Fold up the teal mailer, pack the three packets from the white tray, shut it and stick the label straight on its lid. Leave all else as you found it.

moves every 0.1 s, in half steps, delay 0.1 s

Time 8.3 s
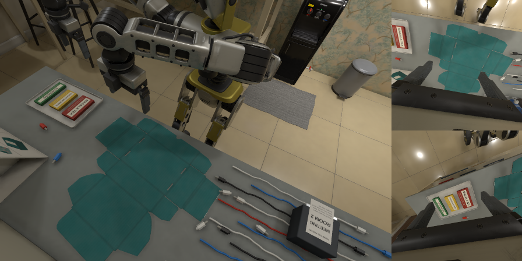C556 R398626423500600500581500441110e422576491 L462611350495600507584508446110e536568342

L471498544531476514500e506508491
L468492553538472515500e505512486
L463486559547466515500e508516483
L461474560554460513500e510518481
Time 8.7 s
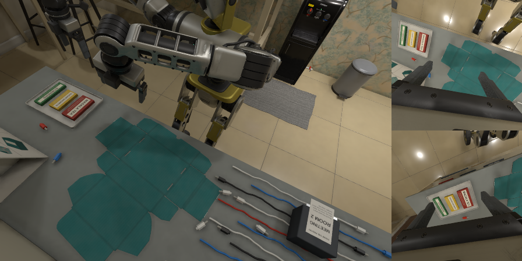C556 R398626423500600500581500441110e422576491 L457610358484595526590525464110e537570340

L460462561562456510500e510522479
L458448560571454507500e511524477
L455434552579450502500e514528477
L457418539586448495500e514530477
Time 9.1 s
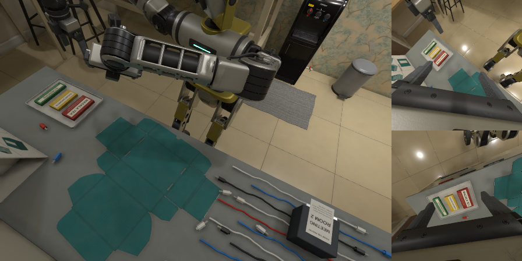C556 R398626423500600500581500441110e422576491 L447601373461570560591538516110e539574336

L458408523596446487500e515532476
L460400503604448482500e518532476
L464396479613450476500
L465398452620452469500
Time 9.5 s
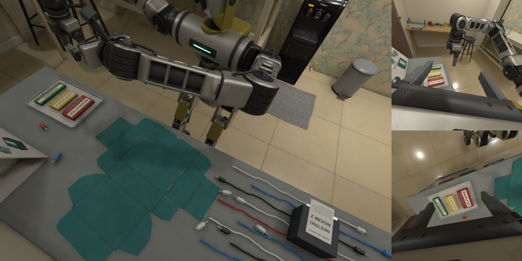C556 R398626423500600500581500441110e422576491 L438581376439525575577496564110e542580331

L469406428627458464500
L476422404632464461500
L484440384638468458500
L492462373642474457500
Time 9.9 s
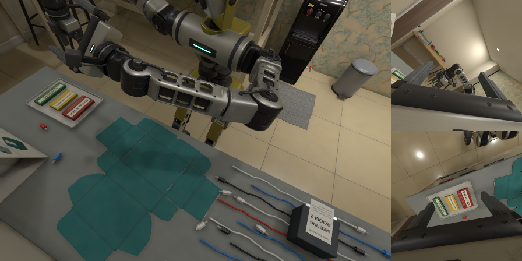C556 R398626423500600500581500441110e422576491 L432564363420485559550429550110e546588327

L502482371646478458500
L517502377645480460500
L537522388635482461500
L554538402620478463500
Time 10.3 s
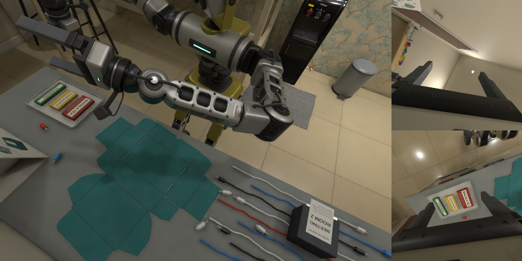C556 R398626423500600500581500441110e422576491 L434560333404474512517415450110e554594323

L569554414601474465500
L584570425584470465500
L595582434569466464500
L604594445560464461500e576510502
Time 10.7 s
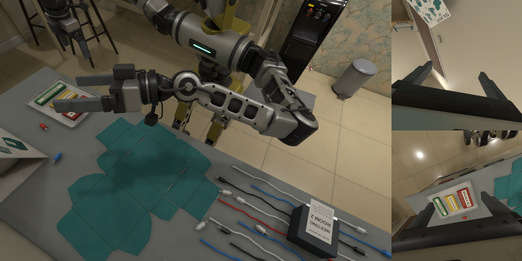C556 R398626423500600500581500441110e422576491 L447570317401498485515460410110e570595321

L607608456557464458500e568514505
L606622466556464457500e561518506
L606630477553466454500
L607632493550468451500
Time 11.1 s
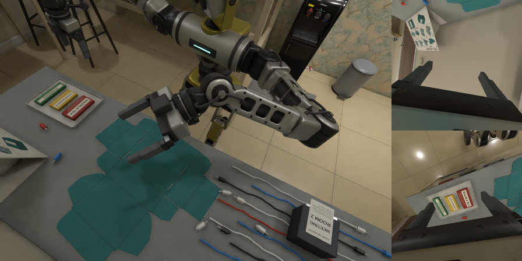C556 R398626423500600500581500441110e422576491 L470593307413537467533495406110e585598321

L610630504549470450500
L611618513545472451500
L609604522540474453500e528516508
L606590528536476454500e526514508
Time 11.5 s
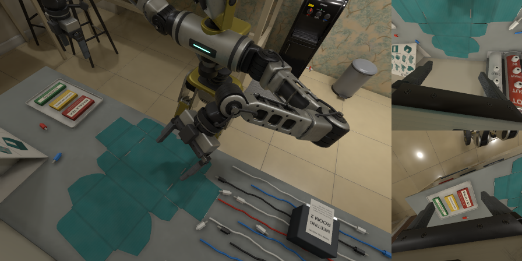C556 R398626423500600500581500441110e422576491 L496622308444578472557512419110e595601324

L601574531532478456500e521514507
L595560534529482459500
L587548534525486463500
L577536530521488467500
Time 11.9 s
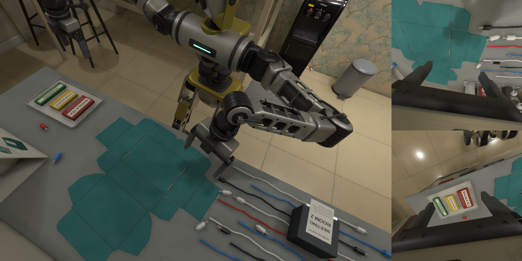C556 R398626423500600500581500441110e422576491 L518637315475596486573510432110e600604325

L567528526517490471500
L555520523514492477500
L543514519511494480500
L531508514508496486500
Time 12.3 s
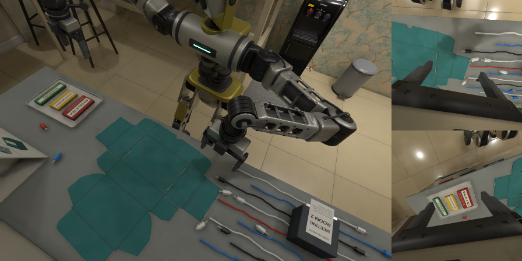C556 R398626423500600500581500441110e422576491 L532642321494600497579503438110e604605327

L520506508506498491500
L510502504
L503500503501500499500
L500500500
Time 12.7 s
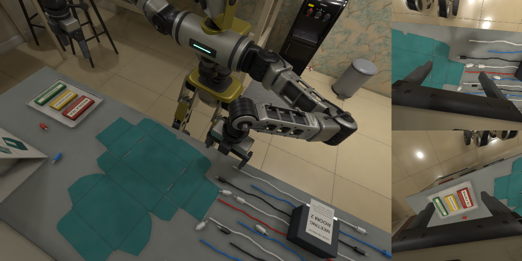C556 R398626423500600500581500441110e422576491 L535643322500600500579500439110e606605328

hold
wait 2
R500502503500502500500
R499504507499504499500
R499506510497508497500
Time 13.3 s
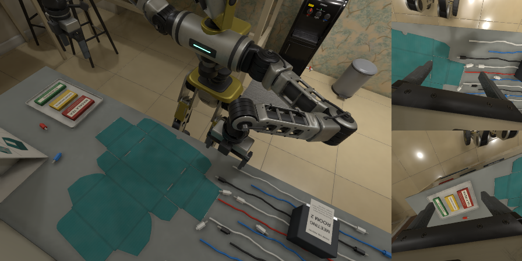C556 R398626423500600500581500441110e422576491 L535643322500600500580500439110e605605328

R497510514496510496500
R500514517496512496500e502520521
R502520518496514493500e503522523
R503524517494516492500e500532523
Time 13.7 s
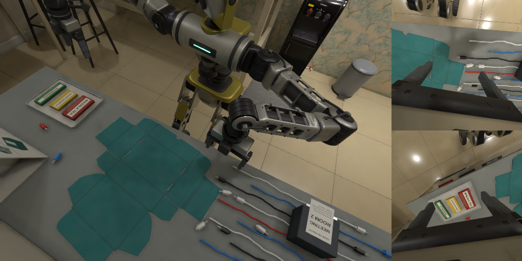C556 R397628427503600496575495434110e422580495 L535643322500600500579500439110e605605328

R506528514494516489500e498542523
R511530508493518487500e498548523
R517534503491516486500
R521538495493514485500e493558513
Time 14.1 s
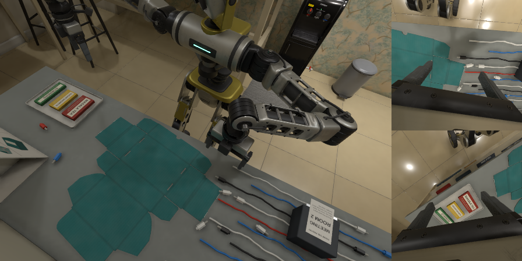C556 R399634429511599490566486426110e422589500 L535643322500600500580500439110e605605328

R525540485493512485500e490558504
R532540475494510483500e487560496
R538536464494506483500e484564485
R545534454494504483500e480564475
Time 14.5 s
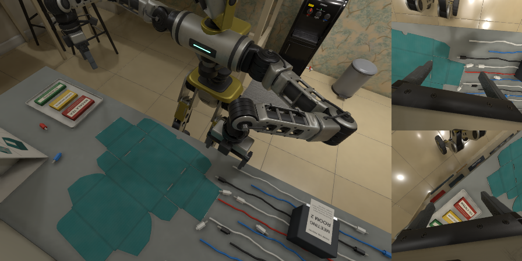C556 R404642426520597484558475422110e420601501 L535643322500600500580500439110e605605328

R550528448496500485500e478564465 Le497502500
R556522443497496489500e477548455
R558514437498492493500e475538442
R563506435500490494500e475528437
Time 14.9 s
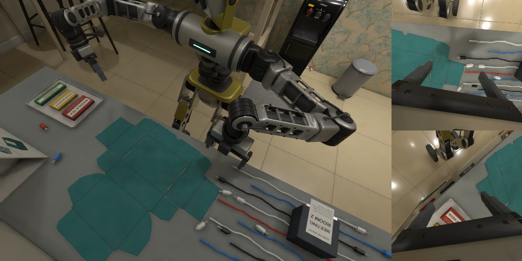C556 R415648415530593481555467423110e415614494 L535644322500600500579500439110e605606328

R564502437501488496500e476520432
R563498441501486501500e479514430
R563494447503486506500e481498428
R559490454504486510500e483486425
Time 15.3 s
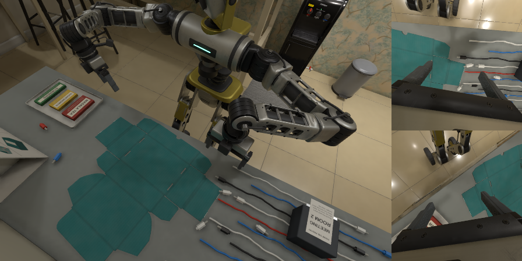C556 R430649400533593486562467428110e410619479 L535643322500600500580500439110e605606328

R553488460504486513500e488484427
R550488465506488514500e491476432
R545490471506488517500e493466435
R536490477505490518500e498464442
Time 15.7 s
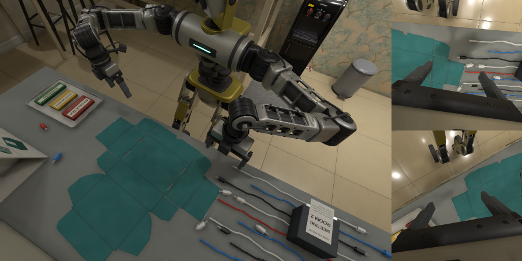C556 R441646392525597493571477434110e407616463 L535643322500600500580500439110e605606328

R531490483505492518500e501466448
R524492487505492518500e502464455 Le501498501
R520494491505494518500e505462460
R515492493503496517500e504468470
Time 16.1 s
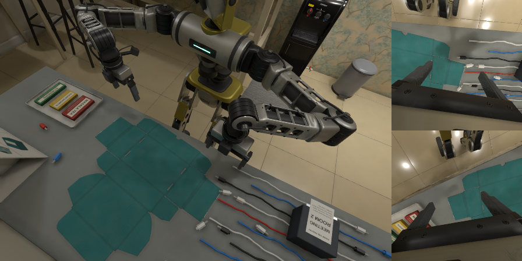C556 R447645388511599498578490438110e407608452 L535644322500600500579500439110e605606328

R511494494502496513500e505476474
R507498496502498510500e504478484
R503498497500498508500
R501498499
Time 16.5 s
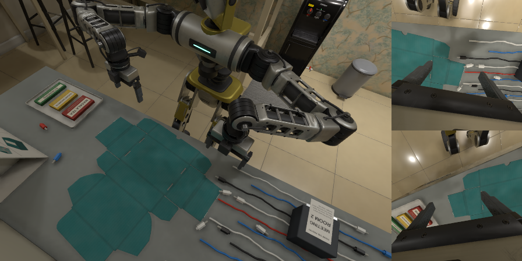C556 R449644387501600500579499439110e408602446 L535644322500600500580500439110e605605328

hold
hold
R478518465500500500460 L473518468500500500460
R457536430500500500460 L444536437500500500460
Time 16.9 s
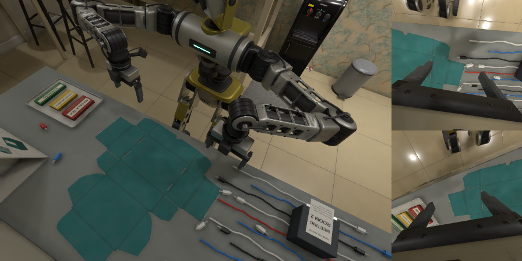C556 R450643387500600500580500440110e408601445 L535643322500600500580500439110e605606328

R444548412503500500460 L431548422500500497460
R444546415500500500460 L432548423499500499460
R445544416499500501460e516516449 L432546423499500501460
R444546415499500501465e520510445 L434546422499500501460
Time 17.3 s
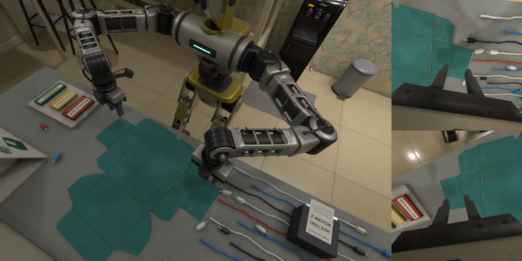C556 R439652371501600501580500440035e410605436 L522652308501600501580500439040e592609322

R445550413 L434550422
R446554417 L437554425
R449564426 L444564432
R457570438 L452568440
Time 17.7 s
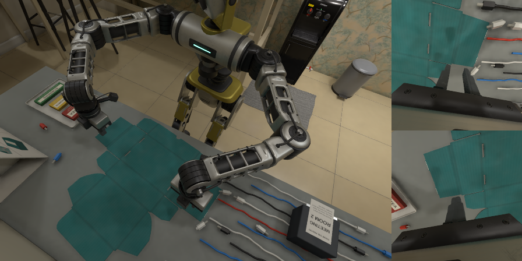C556 R426664351501600501580500440000e416609424 L507664290500600501580500439030e574612320

R474548464 L473548465
R490518487 L490518487
hold
hold
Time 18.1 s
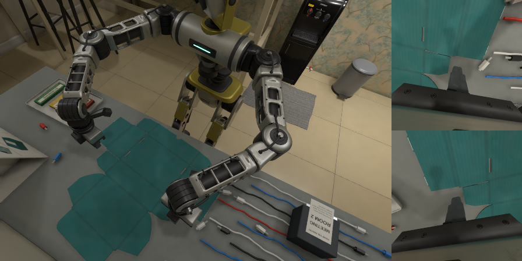C556 R422672345500600500580500440000e420614417 L502672284500600500580500439000e564616320

hold
hold
hold
R500516497 L499518499
R500534494500502500500 L497536497e493508502
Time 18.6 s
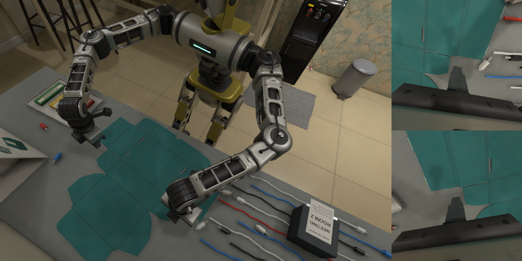C556 R421672345500600500580500440000e420614417 L502672284500600500580500439000e564616320

R501542496 L497544500
R501538499 L497538500
R500530500 L500530500
R500524500 L500522500
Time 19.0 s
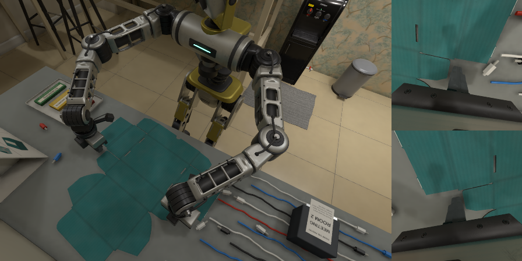C556 R422680344500600500579500439000e421617416 L501680284500600500580500439000e563619321

R500512500
L500514500
R500514500
hold
R500512500 L500512500
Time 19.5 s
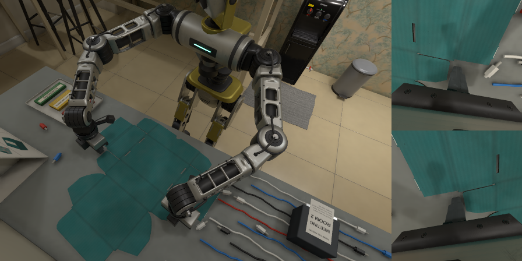C556 R422681344500600500579500439000e422618416 L501681283500600500580500439000e562620321

R503506497 L497506503
R507500493 L493500507
R513498490 L487500510
R513498490 L487500510
R507498496 L492500506
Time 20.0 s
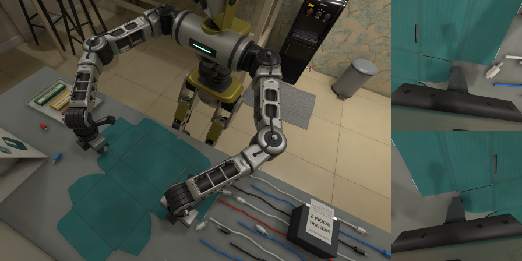C556 R422681343500600500579500439000e422618415 L500681284500600500580500439000e562620321

L497498503
R504490496 L497490503
R504480496 L496480504
R508470494 L493470504
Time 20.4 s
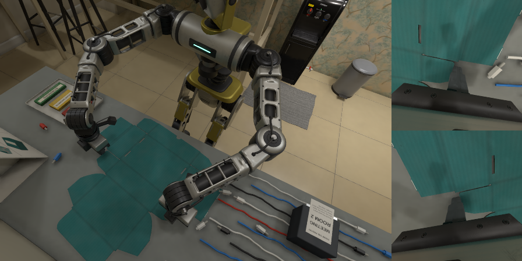C556 R423681343499600501579501439000e423618414 L500681285501600500580499439000e562619321

R511464494 L489464506
R515460490e503474491 L485460510
R520460486 L479460516501500501500
R525464480 L473464519
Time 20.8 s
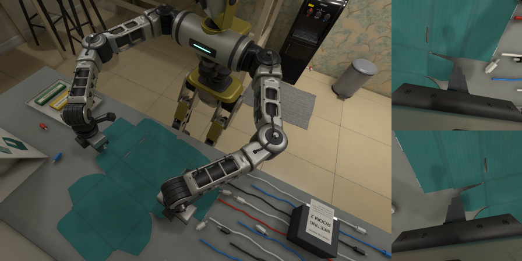C556 R425674342499600501579501439000e423614413 L498674286501600499580499440000e561617321

R525470483 L475470517
R499490501 L501490499
R471514522 L529514478
R466550526 L532548475e521514498
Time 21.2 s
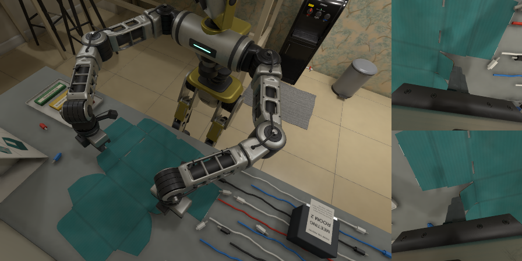C556 R428668340500600500579500439000e424611412 L495668288501600500580500439000e559614321

R483572514 L517570486
R499550501 L501550499
R508508491 L492510506
R515474487 L485474513
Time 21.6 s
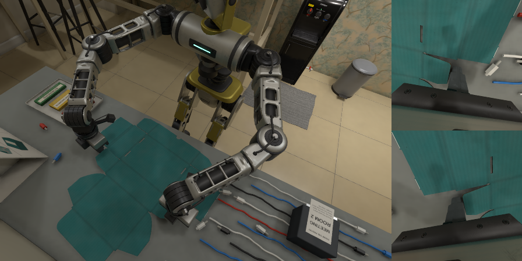C556 R423679343500600501579500439000e422617415 L500679285500600500580500440000e562618321

R520462486 L480460514
R529458478 L471458522
R538462473 L462462527
R542474468 L457474533
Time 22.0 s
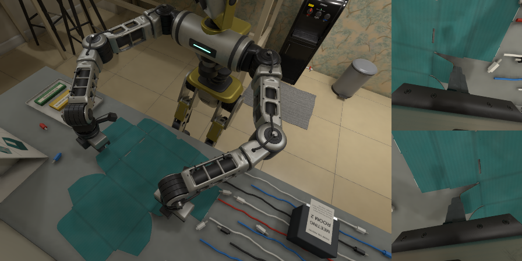C556 R427672340500600500579500439000e424614412 L496672288500600500580500440000e560616321

R545486465 L455488535
R545498465e535494464 L454500533
R546506467e536498466 L455506532
R541520470e535502470 L461518529
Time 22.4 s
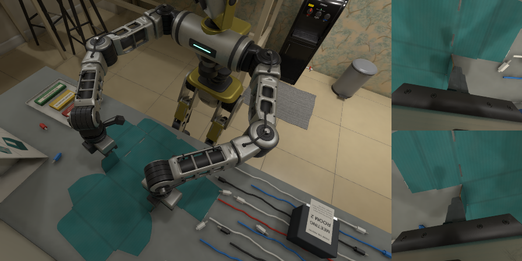C556 R435668334500600500579500439000e430612405 L488668294500600500580500440000e553614322

R532530475e531512477 L466528526
R521534481 L476536519
R514538488 L486538512
R508536494 L493538504
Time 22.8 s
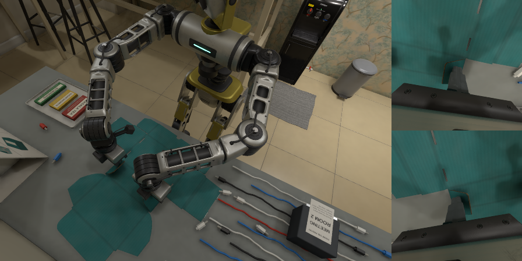C556 R443673328500600500579500439000e437614399 L479673300500600500580500440000e547617324

R501532499 L497532500
R499520501 L501520499
hold
hold
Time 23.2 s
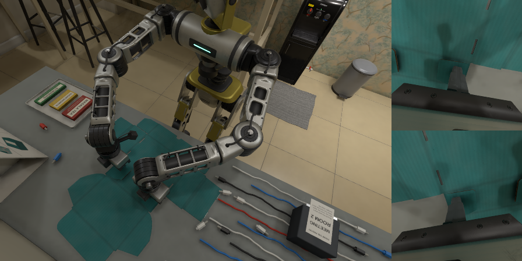C556 R444679327500600500579500439000e439617398 L479679301500600500580500440000e546620325

hold
hold
R493462513 L515464496e520476491
R488428530 L534428497
R492432560 L560430510
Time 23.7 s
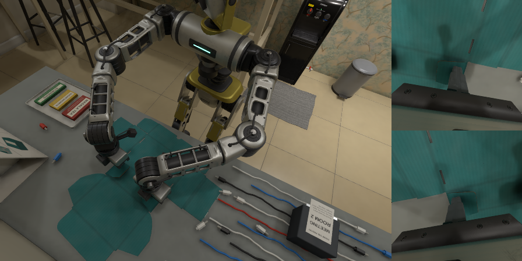C556 R444677328500600500579500439000e437616400 L480677300500600500580500440000e548618324

R501464585 L581464526
R507492599e429494579 L594492533
R511506603e438496582 L595506540
R511512606 L597512541
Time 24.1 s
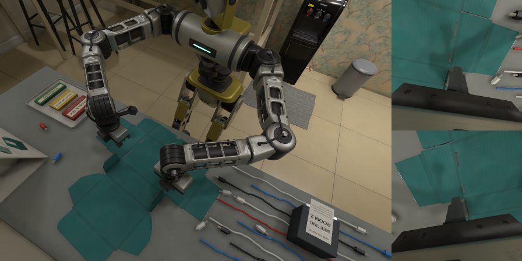C556 R444668347499600499579500439000e423612413 L498668305500600500580500440000e566615320

R511514603 L597514541
R513518602 L595516542
R516526599 L593526543
R518542590 L583544541e580500524
